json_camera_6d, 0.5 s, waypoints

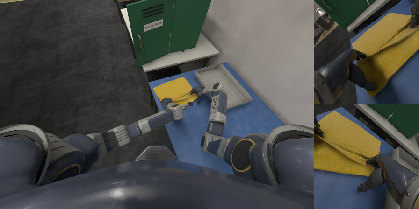R 288 -50 801, -4 58 81, -33 -78 54, 88, tips 15 -5 125, 21 96 127, 4 100 125, -12 99 121, -27 98 105. L 91 23 776, 7 41 91, 33 85 -41, 96, tips 15 9 123, 21 -104 125, 4 -106 125, -13 -107 121, -28 -104 102. Base. Head 0 62. Camera 715, 0 -47 -88
{"right": {"position": [0.288, -0.050, 0.801], "rotation": [-0.944, 0.243, -0.225, -0.328, -0.777, 0.536], "gripper": 0.088, "thumb": [0.015, -0.005, 0.125], "index": [0.021, 0.096, 0.127], "middle": [0.004, 0.100, 0.125], "ring": [-0.012, 0.099, 0.121], "little": [-0.027, 0.098, 0.105]}, "left": {"position": [0.091, 0.023, 0.776], "rotation": [0.940, -0.332, 0.077, 0.333, 0.848, -0.412], "gripper": 0.096, "thumb": [0.015, 0.009, 0.123], "index": [0.021, -0.104, 0.125], "middle": [0.004, -0.106, 0.125], "ring": [-0.013, -0.107, 0.121], "little": [-0.028, -0.104, 0.102]}, "base": [0.000, 0.000, 0.000], "head": [0.001, 1.082]}

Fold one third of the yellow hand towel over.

{"right": {"position": [0.286, -0.056, 0.804], "rotation": [-0.944, 0.238, -0.227, -0.327, -0.758, 0.565], "gripper": 0.084, "thumb": [0.015, 0.000, 0.124], "index": [0.021, 0.103, 0.125], "middle": [0.004, 0.096, 0.125], "ring": [-0.012, 0.095, 0.121], "little": [-0.028, 0.093, 0.108]}, "left": {"position": [0.091, 0.023, 0.776], "rotation": [0.942, -0.325, 0.077, 0.328, 0.856, -0.399], "gripper": 0.096, "thumb": [0.016, 0.008, 0.123], "index": [0.021, -0.106, 0.124], "middle": [0.004, -0.105, 0.124], "ring": [-0.013, -0.106, 0.120], "little": [-0.028, -0.104, 0.102]}, "base": [0.000, 0.000, 0.000], "head": [0.001, 1.080]}
